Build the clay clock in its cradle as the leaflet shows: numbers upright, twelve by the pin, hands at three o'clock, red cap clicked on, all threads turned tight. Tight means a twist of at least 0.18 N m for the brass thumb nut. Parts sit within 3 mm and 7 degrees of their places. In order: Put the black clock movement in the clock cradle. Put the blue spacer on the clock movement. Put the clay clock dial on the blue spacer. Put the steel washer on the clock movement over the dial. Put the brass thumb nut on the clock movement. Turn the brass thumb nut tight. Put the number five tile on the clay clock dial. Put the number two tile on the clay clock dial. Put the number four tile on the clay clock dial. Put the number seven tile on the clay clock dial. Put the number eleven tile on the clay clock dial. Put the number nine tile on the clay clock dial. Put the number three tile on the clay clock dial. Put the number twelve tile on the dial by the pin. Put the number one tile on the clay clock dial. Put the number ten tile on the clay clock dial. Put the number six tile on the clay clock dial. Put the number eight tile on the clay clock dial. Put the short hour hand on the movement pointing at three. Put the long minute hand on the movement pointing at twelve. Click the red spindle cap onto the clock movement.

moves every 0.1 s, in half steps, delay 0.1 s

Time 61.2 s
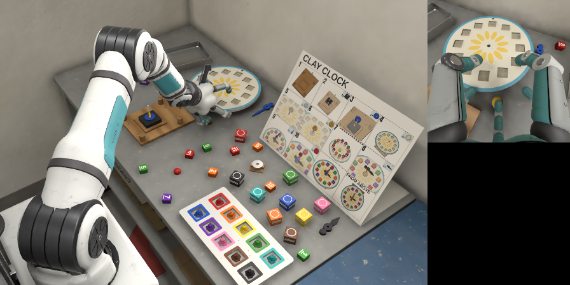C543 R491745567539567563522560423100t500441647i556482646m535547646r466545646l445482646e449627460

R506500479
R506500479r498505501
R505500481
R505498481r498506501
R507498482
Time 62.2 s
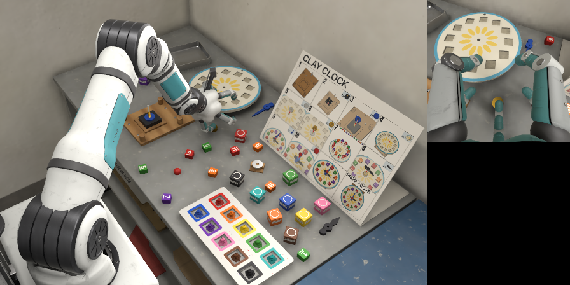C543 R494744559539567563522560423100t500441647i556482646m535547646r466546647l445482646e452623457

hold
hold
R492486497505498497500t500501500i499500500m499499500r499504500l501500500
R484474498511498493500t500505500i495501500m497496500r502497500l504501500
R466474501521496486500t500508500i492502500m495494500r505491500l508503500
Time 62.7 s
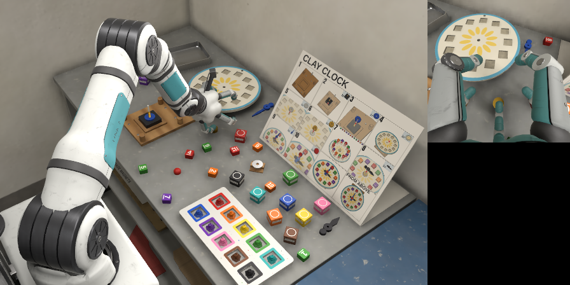C543 R493743558539565565523561425101t500442647i555482646m534546646r466549646l445482646e452622457

R450484501532494482500t500510500i490503500m494492500r506490500l510503500
R445498502535494482500t500501500i498501500m498498500r501498500l502501500
R453506501532496482500t500506499i492503499m494493499r505494499l508503499
R466512501524496486500t500503500i498501500m499499500r501498500l502501500
R477514500515498491500t500501500i500500501r501499500l500500501
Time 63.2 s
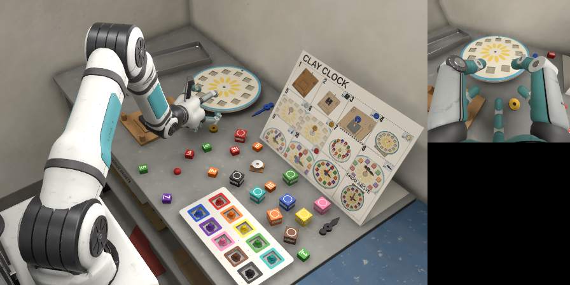C543 R482741559544539581536574444079t500452646i545486646m527538646r472539646l455486646e445625460

R488510498508500496500t500505499i493502499m496494499r504494499l507502499
Rt500501500i499500500m500499500r500499500l501500500
Rt500502500i497501500m499498500r502498500l503501500
Rt500499501i502499501m501502501r499501501l498499501
hold
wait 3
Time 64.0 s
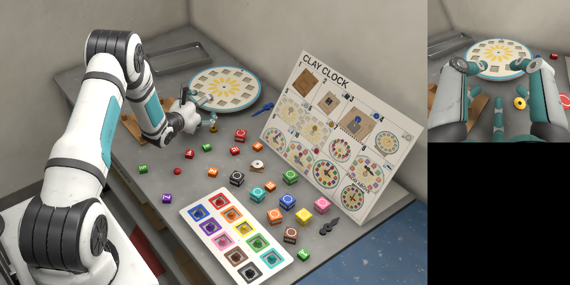C543 R480743560545534583538576448075t500454647i543486647m527537647r473537647l457486647e444630462

hold
R505502509
R512508520
R516510525
R516508525500498500500
R516502528
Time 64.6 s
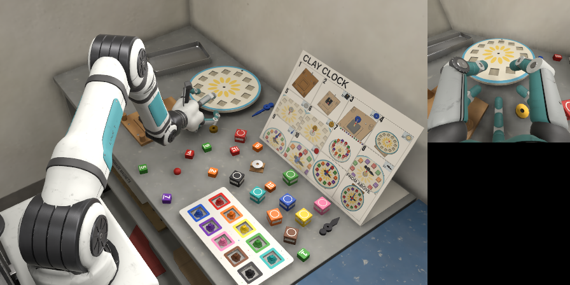C543 R482745564545534583538576448075t500454647i543486647m527537647r473537647l457486647e445634463

R516500528
R513498528500502500500r500501500
R513498528
R512498530501504498500
R512498530501508498500
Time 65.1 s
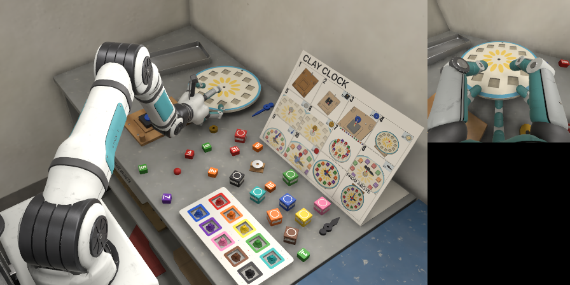C543 R487745573545535582538576447074t500454647i543486647m527537647r474536647l457486647e446639464

R509498530500510500500r499501500
R508498532500510500500r498502500
R508498529500510500500
R508498525502510501500
R507498513
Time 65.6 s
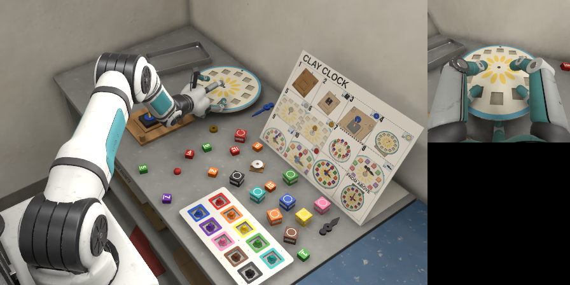C543 R489745581552535578533576444074t500454647i543486647m527537647r474536646l457486647e445646466

R503498502501502498500r497502501
R500498497
Rr498503501
Rt500502500i498501500m499499500r501500500l502501500
Rt500506500i495502500m497496500r503496500l505502500
Rr503496500l505502500
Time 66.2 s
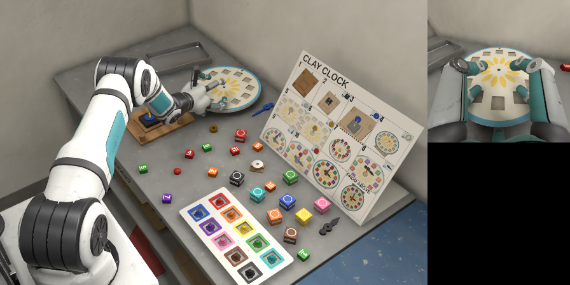C543 R490745583554534577532576443073t500456647i542486647m526536647r474536647l458486647e444648466

Rt500506500i495502500m497496500r503496500l505502500
Rt500506500i495502500m497496500r501498500l505502500
Rt500506500i495502500m497496500r500500499l505502500
Rt500506500i495501500m497496500l506502500
Rt500505500i495501500m497496500l506502500
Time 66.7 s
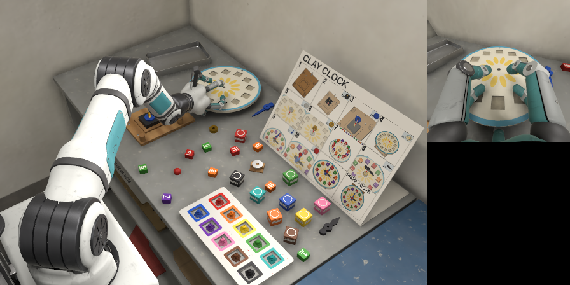C543 R490746583554534577532576444059t500466647i535489647m522530647r475534647l466489647e444648466

Rt500505500i495501500m497496500l506502500
Rt500505500i495502500m497496500r500500501l506502500
Rt500505500i495502500m497496500r500500501l506502500
Rt500505500i495502500m497496500r501500500l506502500
Rt500505500i495502500m497496500r500500499l506502500
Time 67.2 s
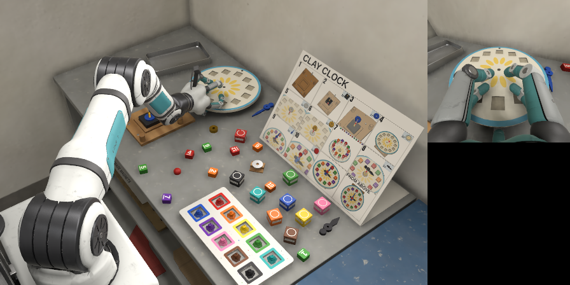C543 R490746583554534577533576444050t500474647i527491647m517524647r475535647l475492647e444648466

Rt500505500i495502500m497496500l506502500
Rt500505500i494502500m497496500l506502500
Rt500506500i494502500m497496500l506502499
Rt500506500i494502500m497496500l506502500
Rt500506500i494502500m497495500l506502500
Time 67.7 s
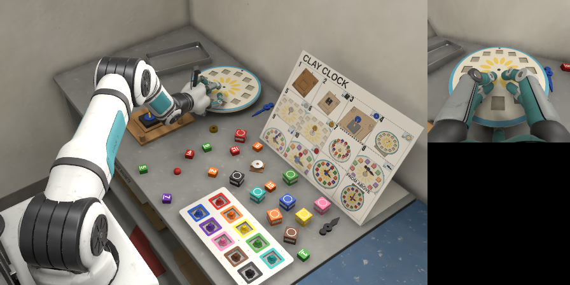C543 R490746583554534577533576444040t500482647i520494647m513519647r475535646l483495647e444648466

Rt500506500i494502500m497495500l506502500
Rt500506499i494502499m497495499l506502499
Rt500506499i493502499m496495499l506502499
Rt500506500i494502499m497496500l507502501
Ri494501499m497496500l508501501
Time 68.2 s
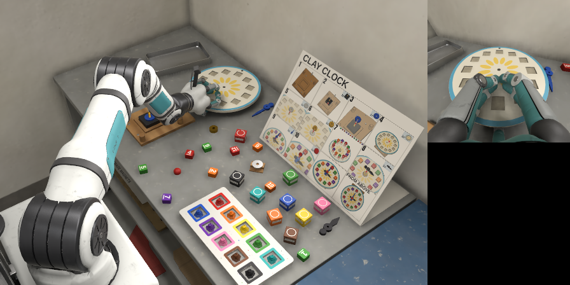C543 R490746583554534577533576444029t500490647i512497647m509512646r475535646l490498648e444648466

Rt500505499i492502501m497496500
Ri492502501m497495499
Rt500505498m496494500
Rm496493502
Rt500507496i490502495m497493499r501498499l508500496
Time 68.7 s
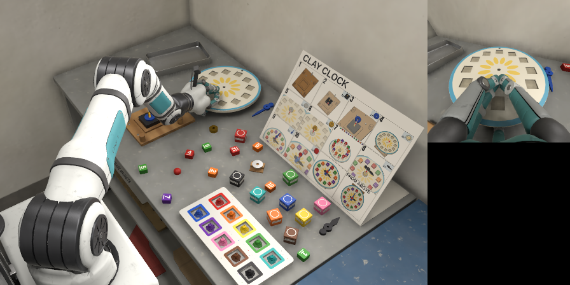C543 R490746583554534577533576444025t500491649i510498652m504509649r475535646l492500651e444648466

Rt500508495i488503494m498494493r503496499l510501495
Rt500508496m499494493
Ri489503495m499494494l510501496
hold
Rt500506496
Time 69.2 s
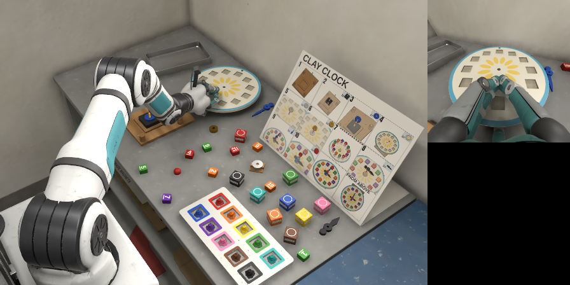C543 R490746583554534577533576444022t500493648i509499651m502508646r476533646l492501651e444649466

Rr502497500
Rt500502497i494501496m501497498r505493500l505500497
Rt500495498i502499497m504502500r510486501l497497498
Rt500490499i508497497m506505501r514481500l488494499
Ri509497497m506505501r513482498l491495497
Ri506498498r512484497
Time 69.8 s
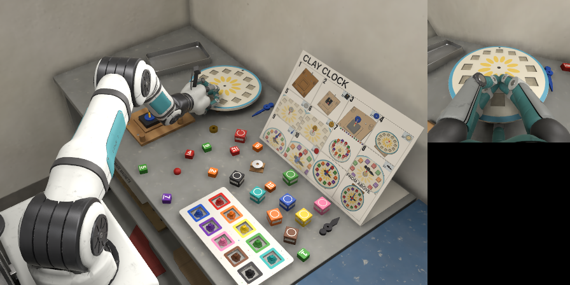C543 R490746583554534577533576444021t500487646i512498649m505510646r481526649l489499649e444648466

Ri503499499m503502500r512484494l495499499
Rm502503500r513483493l494500500
Ri500499500r514482491l494500501
Rm501504501r515481490
Rt500501500i499499500m501505502r516480488
Rr516479487l493502503
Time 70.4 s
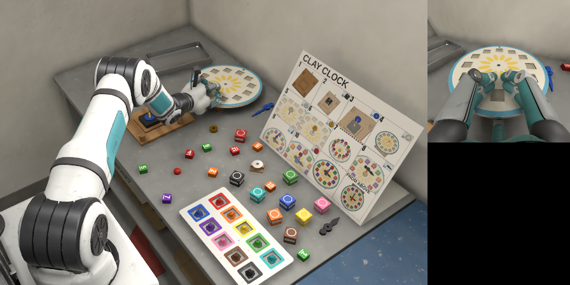C543 R490746583554534577532576443023t500482647i517495647m511511645r484521651l487493645e444648466

Rm500506502r517479485l493503503
R500492497m500507502r518478484l492504503
R500482497r519477483l492504503
R499470494504502498500m499508503r519476482l491505503
R498462493505502497500m499509503r520474480
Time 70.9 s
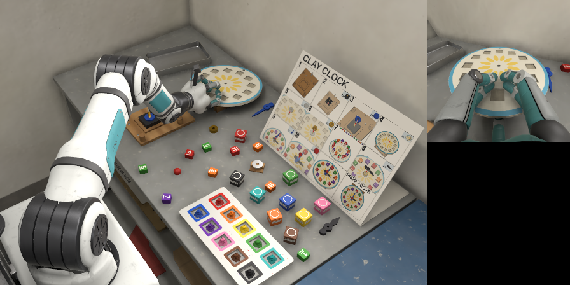C543 R490744583554534577532576443023t500483647i517495647m512511646r485521651l486492646e444647466

R497458495505500497500m498509503r521473479l491506503
R497456495507500495500m497509502r522471477l491506503
R498456496r523470476
R498462496505500497500m496509502r524469475
R498468496505500497500m495510501r524468473l491507502
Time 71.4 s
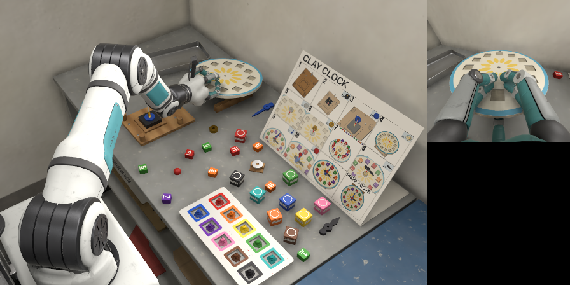C543 R490734582555531578533577446025t500483647i517495647m512512647r484522650l485493647e444640465

R498482496r525467472
Rm495510501r525466472l490508502
Rm494511501r526466471l490508501
Rm494511502r526465470l490509501
hold
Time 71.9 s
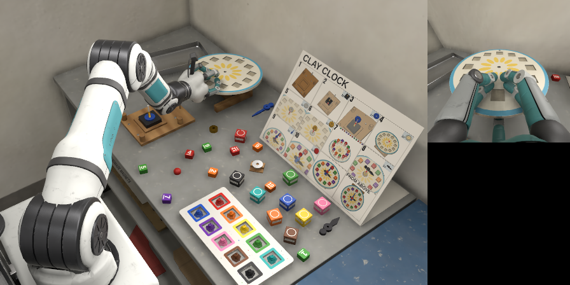C543 R489732582555530578534577446024t500483647i517495647m512512646r484522650l485493646e443637464

R498494496m494512502l489509502
hold
R500494497m493512501l489510502
hold
Rm493513501
R498494496m492513502l488510502
R487488490502502497500
R470478484502504497500l488511502
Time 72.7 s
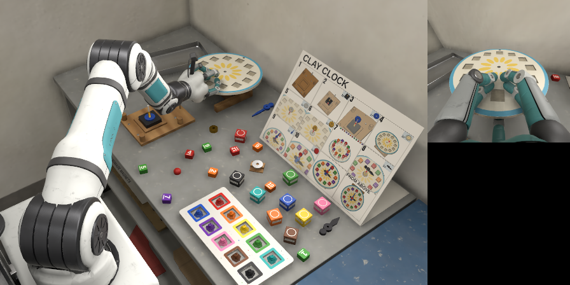C543 R489731581556530578534577446025t500483647i517495647m511513647r484522650l485494646e443637464

R452478477503506500500m492513501
R443484472503508500500
R437492467501510498500
R437494467502510497500
R435494469502510497500l489511502
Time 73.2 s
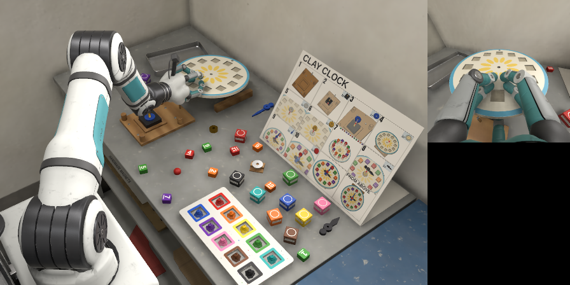C543 R475728575561530574530577444025t500483647i516495647m510513647r483523651l484494646e435631464

R435496469502510497500
R435496469504510498500r528464469
R437496467504510498500m492513501
R438496469504510495500l489511502
R438496469504510495500
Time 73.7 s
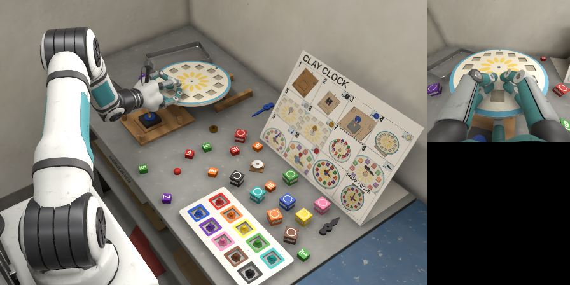C543 R458728567567528568526578442026t500483647i516495647m510514647r483523651l483494647e423629463

R435496469502510497500
R435496469502510497500
R435496469505510497500l490512501
R437496467505508497500
R435496469504508495500
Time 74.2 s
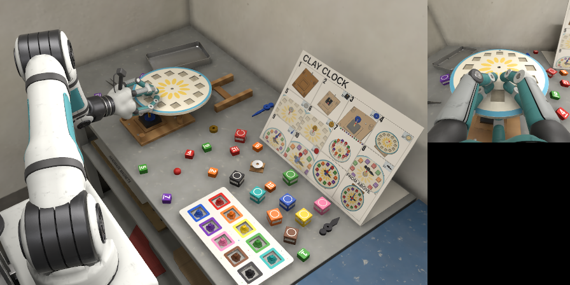C543 R441729559574526563522578442026t500483647i516495647m510514647r483523651l483494647e411629461

R438496469504510495500
R440500470504510495500
R443504472504508495500l490512501
R456508478504506495500m492512500
R471512485l491511500
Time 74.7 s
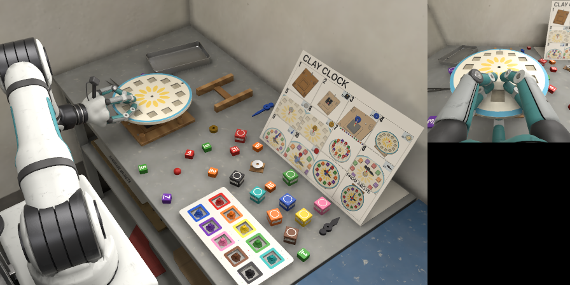C543 R426730551579523557520579441026t500483647i516495647m510514647r484523651l483495647e399632459

R487508490
R497500495
R500496497m492511501l490511501
hold
hold
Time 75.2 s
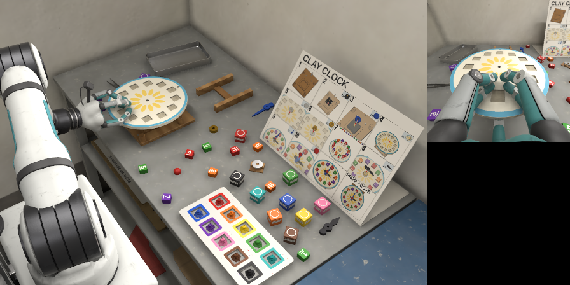C543 R423731550579522556519579442026t500483647i516495647m510514646r484523650l484495646e396634458

Rm492511501
Rl489511502
hold
Rr527463470
hold
hold
Rm492510501l490511501
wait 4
R501506498503500500500l491511501
R501518498504500501500
R501520498
R501514498
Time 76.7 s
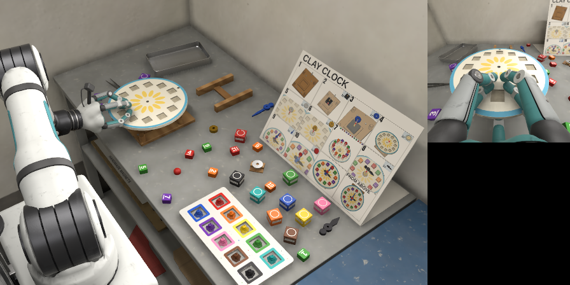C543 R423734550579523557518579442026t500483647i516495647m510514647r483523651l483495647e396636459

R500512497
R500514497
R500512497
R500512497m492509500l492511501
R500510497
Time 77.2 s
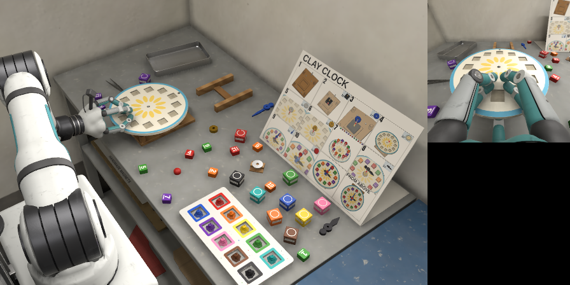C543 R423739550579523557518580442026t500483647i516495647m510514647r483523651l483495647e396640460

R500506497m493509500
R501504498
R501504498l492511500
hold
hold
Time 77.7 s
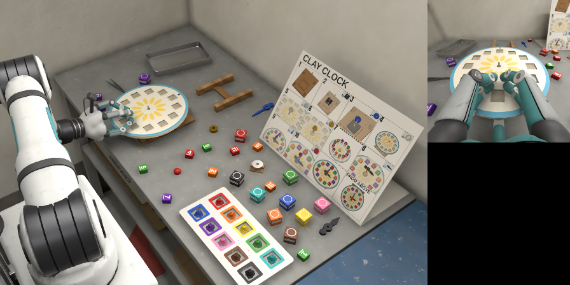C543 R423741550579523557518580443025t500483647i516495647m510514646r484522651l483495647e396643460

R501498498
Rm493510501l492510501
hold
hold
Rl493510501
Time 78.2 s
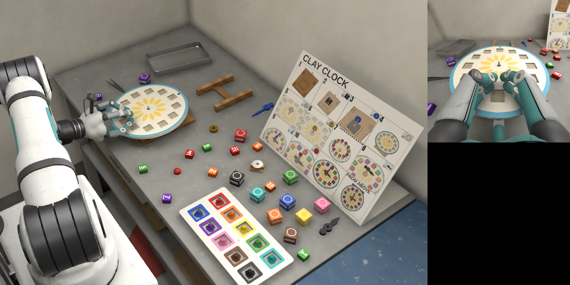C543 R423742550579523557519580443025t500483647i516495647m510514646r484522651l483495646e396643460

R502496497
hold
R501496498
R500496500m493510501
Rl493509501
R498496499
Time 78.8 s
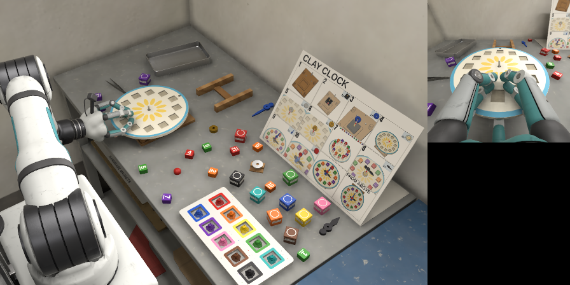C543 R423742550579523557518580442025t500483647i516495647m510514647r484523651l484495647e396643460

Rr526463469
R498496496
hold
hold
R501494496
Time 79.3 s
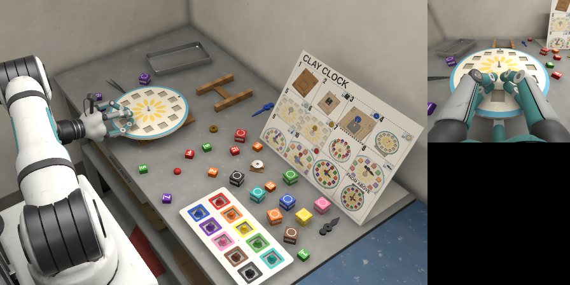C543 R423742550579523557518580442025t500483647i516495647m510514647r484523651l484495647e396643460

Rm494509501
R502496497
hold
hold
R501496498l492510500
hold
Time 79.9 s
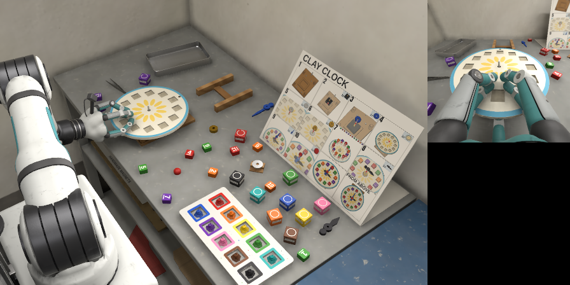C543 R423742550579523557518580442025t500483647i516495647m510514647r484523651l484495647e396643460

R500496500
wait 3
Rl492509502
hold
hold
R500498497
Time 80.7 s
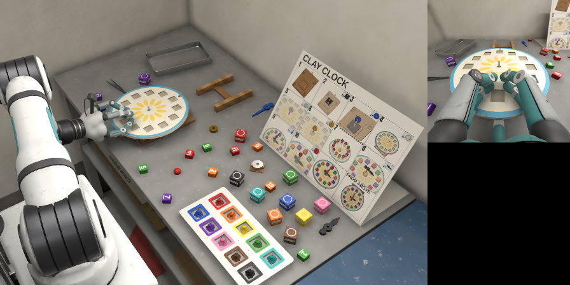C543 R423742550579523557518580442025t500483647i516495647m510514647r484523651l484495647e396643460

R500502497
R500504497
R501504498
R501504498
R500506497
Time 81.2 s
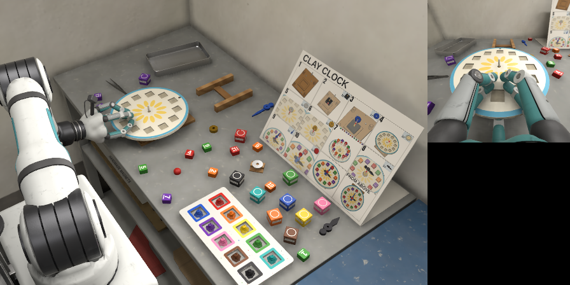C543 R423744550579523557518580442025t500483647i516495647m510514647r484522651l484495647e396644461

R500508497
R501508498
hold
Rm494510501
hold
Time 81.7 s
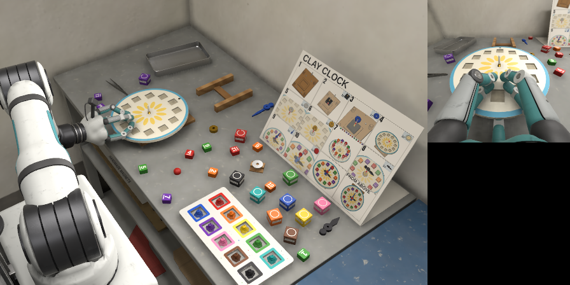C543 R423746550579523557519580443025t500483647i516495647m510513647r484522650l484495647e395647461

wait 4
Rl493510500
R502496497501498498500
hold
hold
hold
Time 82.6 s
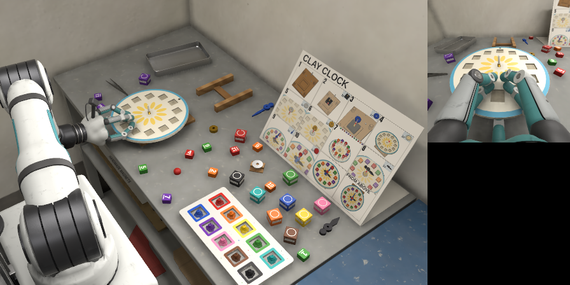C543 R423746550578523558519580443025t500483647i516495647m510514647r484522650l484495646e396646461

hold
Rl492510501
R500498500502502497500
hold
R500498500501502498500l492510502
R501496498501502498500
R501496498
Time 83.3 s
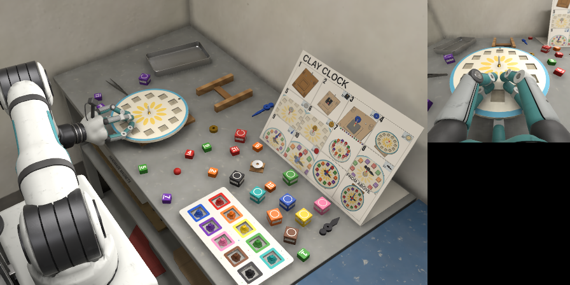C543 R423746550579523557518580443025t500483647i516495647m510513647r484522650l484495646e395647461

hold
Rm494511501
hold
R502498497501500498500
Rl493510500
hold
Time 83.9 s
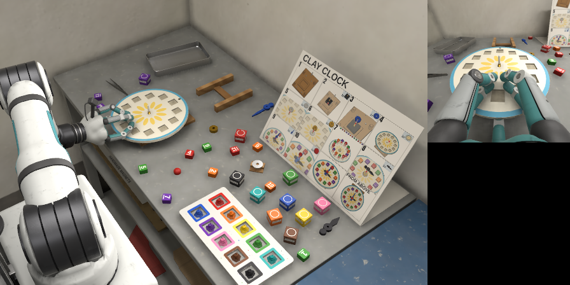C543 R423746550579523557518580443025t500483647i516495647m510513647r484522650l484495647e395647461

hold
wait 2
R501496498501500498500t500497500i502499500m496513501r524465471l489509501
R503494500500500500500t500498500r524465470
Rt500495500i505498500m498517501r522467472l485507501
R503492500500500500500t500499500i502499500m498516502r523466471l486508502
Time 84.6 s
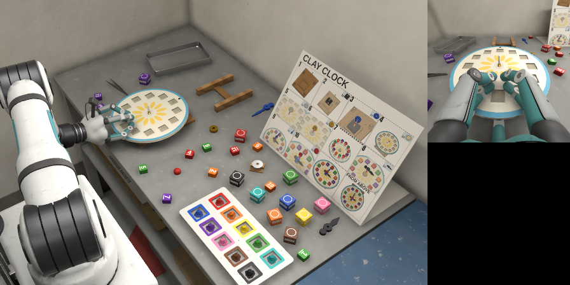C543 R423746550579524557518580442026t500481647i518494647m510513645r484522650l484495645e396646461

R503492500500500500500t500496500i504499500m501519502r522468472l482506502
R503492500500500500500t500499500i502500500r523467472
R503494500500500500500t500495500i504499500m504522503r521469474l478504503
R503494500499500502500t500498500i502499500m503520504r523468474
R503492500t500496500i504498500m505522503r521470475l477503503
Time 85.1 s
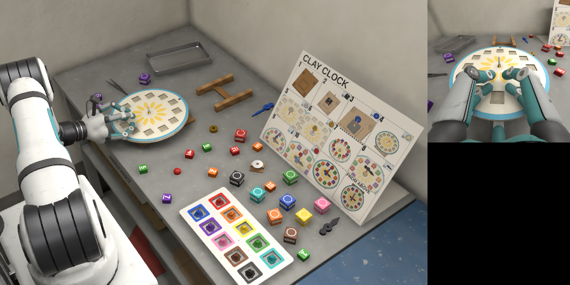C543 R424745550578526557516579441036t500476647i523493647m512519645r482524649l478494645e396644461

R503492500500500500500t500498500i502499500m503520503r522469475l480503503
R503494500500500500500t500495500i505498500m504521502r521472476l478502502
R503494500t500498500i502499500m502518502r523471476l481503502
R503494500500500500500t500495500i505499500m504519501r521473478l480502501
R503494500t500497500i503499500m502517502l483503502
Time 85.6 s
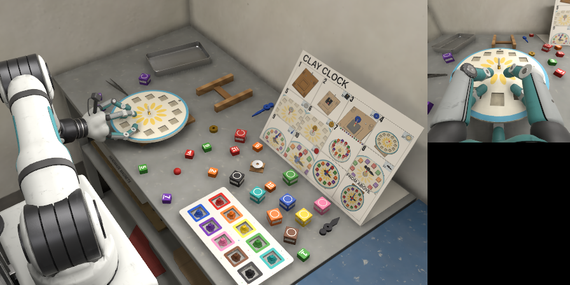C543 R424744551578528556515578440048t500471647i527491647m519528646r480527648l468491646e397643461

R503494500500500503500t500495500i506498500m504519501r518474480l481502501
R503494500t500497500i503499500m502517502r519474481l484503502
R503492500499500502500t500495500i505498500m504519501r517476483l483502501
Rt500497500i503499500m503517501l486503501
R503494500499500502500t500495500i505498500m505519501r514478484l483502500
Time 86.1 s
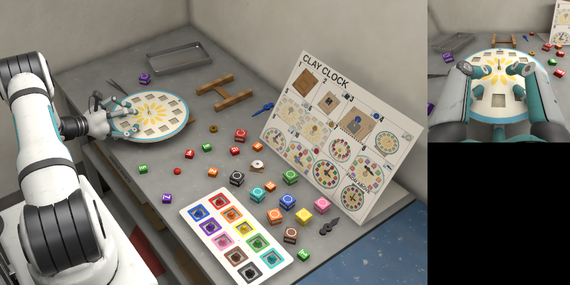C543 R425743551577530556514578439057t500464647i534489647m522532646r480530647l461489647e398641461

Rt500498500i503499500m504518501l485502500
R503494500500500503500t500495500i505499500m506520501r512480486l482501500
R501494498500500503500t500493500i507498500m508522500r510482489l480499500
Rt500492500i507498500m508523500r508483490l481499500
R498496496t500495500m506520500r507483491
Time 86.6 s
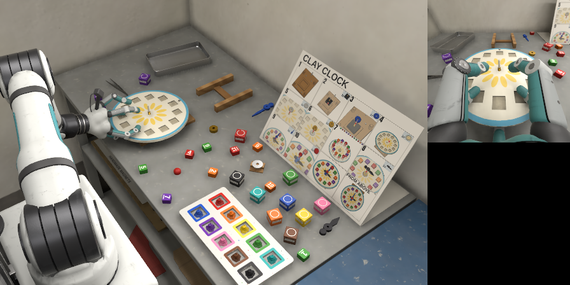C543 R425743551577532555512577438072t500456647i541487647m528540646r478533645l451486646e398640461

R489498488r508484492l489502500
R477498481499500502500m501513500r508484492l493502500
R461498472m499511500r508485493l496503501
R450498463m497508500l499504500
R447498460m495506500r509487494l501505501
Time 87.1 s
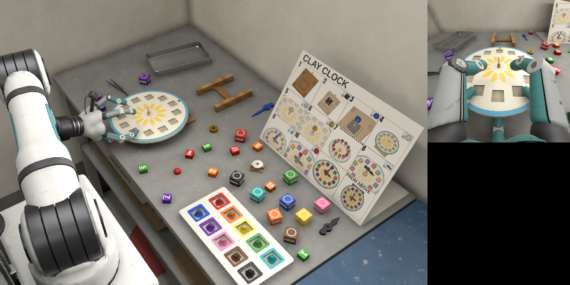C543 R421743548577532555513577438082t500453647i544486647m535547647r474533645l445483647e396639460

R449496462m493504500r509488494l502506500
R453496465m492502500r509489495l503506500
R461498469m491501500r508490496l503505500
R481498482m498492500r496507504l506499500
R495500493m500490500r492513506l506497500
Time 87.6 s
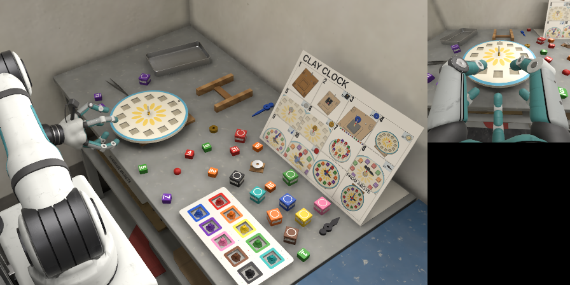C543 R409743540577532555512577438072t500453647i544486647m526548647r481523641l450489647e388637455

Rm501492500r492513505
hold
hold
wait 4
R503498500
hold
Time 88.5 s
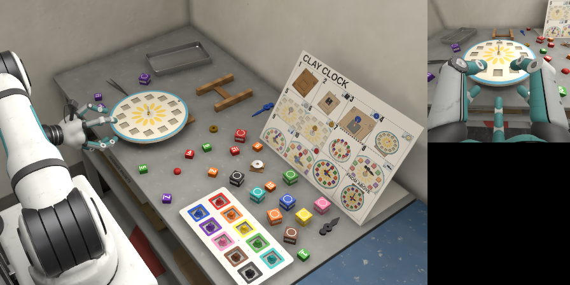C543 R409743540577533555512577437078t500453647i544486647m527539647r472537647l455486647e388637455

hold
hold
R493484487499502502500t500504500i496501500m498496500r503497500l504501500
R494470475498508503500t500507500i493502500m496493500r505494500l508502500
R528468474494518508500t500510500i490503500m494491500r506491500l510503500
